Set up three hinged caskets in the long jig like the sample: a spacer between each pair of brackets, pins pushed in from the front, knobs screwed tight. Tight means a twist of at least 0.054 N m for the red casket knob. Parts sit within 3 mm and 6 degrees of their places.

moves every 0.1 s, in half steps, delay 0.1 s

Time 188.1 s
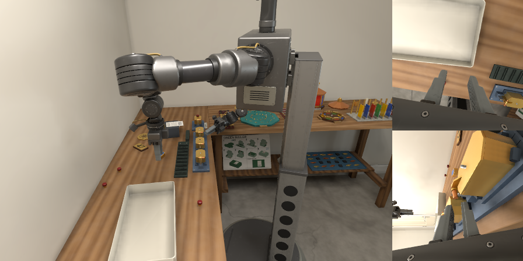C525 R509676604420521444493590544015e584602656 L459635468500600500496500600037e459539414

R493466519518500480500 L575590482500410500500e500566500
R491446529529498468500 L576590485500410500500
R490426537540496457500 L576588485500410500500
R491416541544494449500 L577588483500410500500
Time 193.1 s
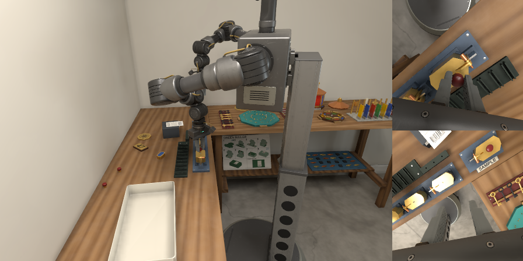C525 R506624630500600500534500594040e549531666 L499668538500600500420500440020e461574496

L499508512
L499508502
hold
hold
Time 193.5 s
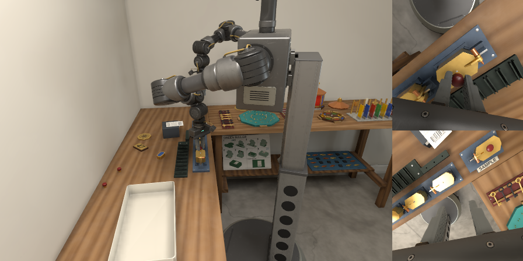C525 R506624630500600500534500594040e549531666 L499669543500600500423500436020e464575500

L500500500
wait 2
L500502500
L502506501
L502510501
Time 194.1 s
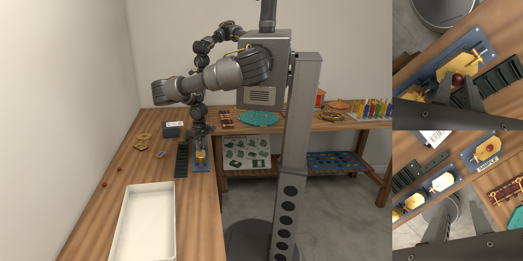C525 R506624630500600500534500594040e549531666 L499670543500600500423500436020e464576500

L502512501502500501500
L500514500
L500514500
L500510500
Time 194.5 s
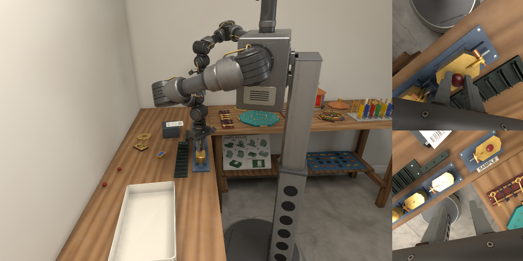C525 R506624630500600500534500594040e549531666 L499672543500600500423500436020e464577500

hold
hold
L500502500500548500500
L500502500500598500500e498474516
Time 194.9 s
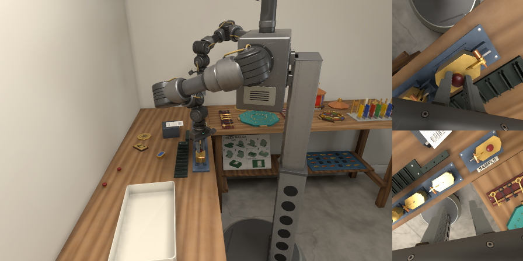C525 R506624630500600500534500594040e549531666 L499673543500600500423500436020e465578500

L498502499500630500500
L498502499500636500500e500462525
L498502499500636500500
L498502499500636500500
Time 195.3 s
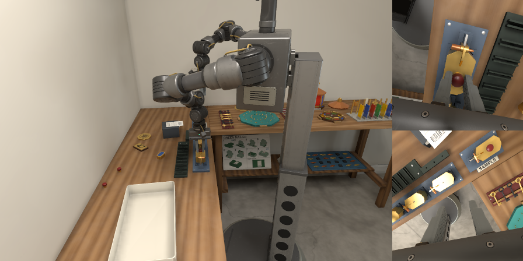C525 R507624630500600500534500594040e549531666 L499673543500600500401500512020e464573503

L500502500500636500500e503484513
L500502500499636502500e503498505
L500502500500636500500
L500502500500634500500e501506498
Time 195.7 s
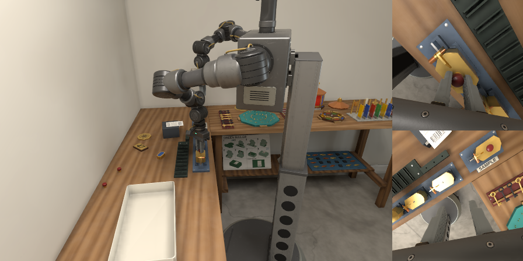C525 R506624630500600500534500594040e549531666 L499673543500600500447500585020e465569506

L500502500500636500500
L500502500500636500500e501512496
L500502500500636500500e502504501
L502502501500634500500e501506498
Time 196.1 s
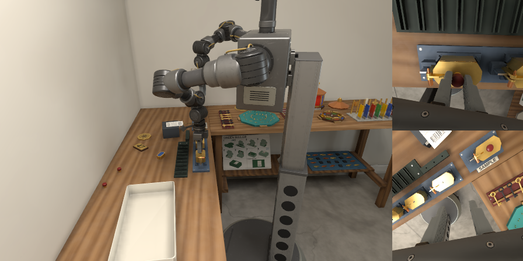C525 R506624630500600500534500594040e549531666 L498673543500600500520500598020e465568506

L502502501500636500500e502504501
L502504501500636500500e501500502
L502504501500636500500e501506498
L502504501500636500500e501506498
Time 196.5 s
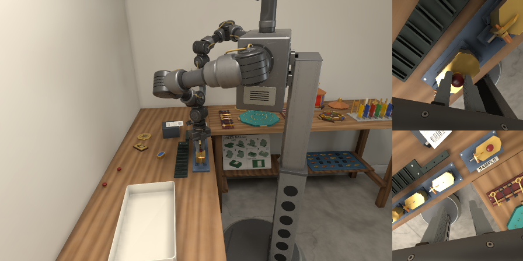C525 R506624630500600500534500594040e549531666 L499673544500600500593500538020e465569506

L502504501500636500500e499506496
L502504499500636500500e499504496
L502504499500636500500e500500500
L501504498500636500500e499502498
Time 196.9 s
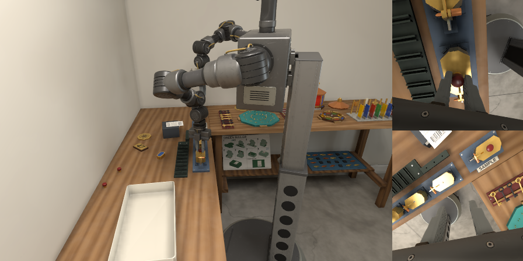C525 R506624630500600500534500594040e549531666 L499673544500600500588500453020e465569506

L501504498500636500500e499496502
L501504498500636500500e499506496
L501504498500634500500
L501504498500626500500
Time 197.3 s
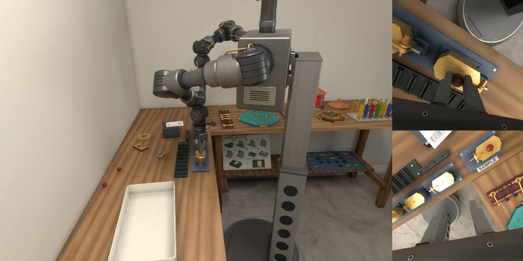C525 R507624630500600500534500594040e549531666 L499673543500600500520500402020e465569506

L501504498500586500500
L500504500500542500500
hold
hold
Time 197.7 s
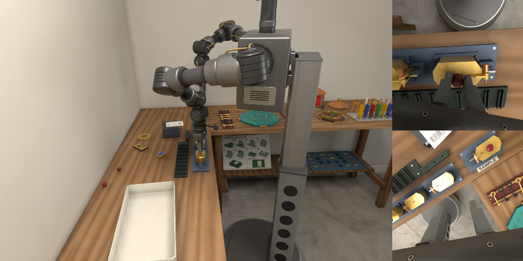C525 R507624630500600500534500594040e549531666 L499673543500600500471500404020e465566508

hold
L500500500500500500500
hold
hold
hold
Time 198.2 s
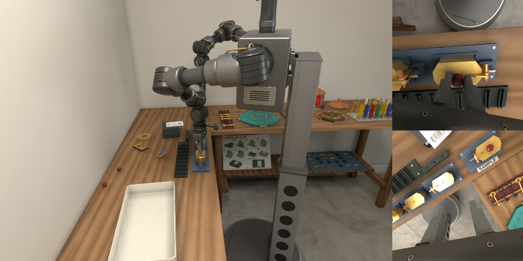C525 R506624630500600500534500594040e549531666 L499673543500600500470500405020e465566508

L500500500500500500511
hold
hold
hold
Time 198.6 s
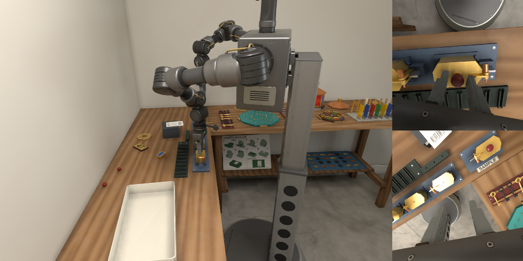C525 R506624630500600500534500594040e549531666 L499673543500600500470500405031e465566508

L498500499500480500500
L498502499500436500500
L498502499500394500500
L500502500500374500500
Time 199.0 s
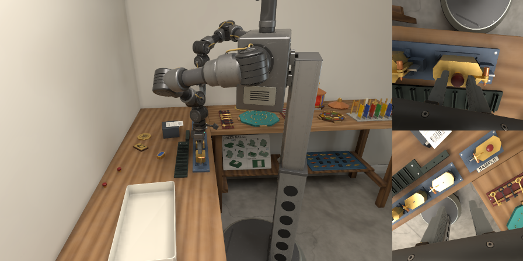C525 R506624630500600500534500594040e549531666 L499673543500600500494500400031e465567507

L498500499500368500500
L500500500500368500500
L500500500500368500500
L500500500500368500500
